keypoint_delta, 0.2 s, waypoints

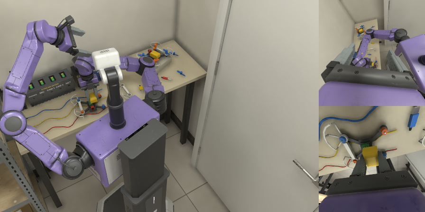R -336 1242 1148, 9 98 -19, 92 -1 39, 35. L -292 806 1043, 59 63 51, 35 37 -86, 94. Base. Camera 1318, 1 75 66, 100 -2 0

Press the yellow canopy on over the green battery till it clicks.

R487502496531499515466500487 L501500500 B500500500
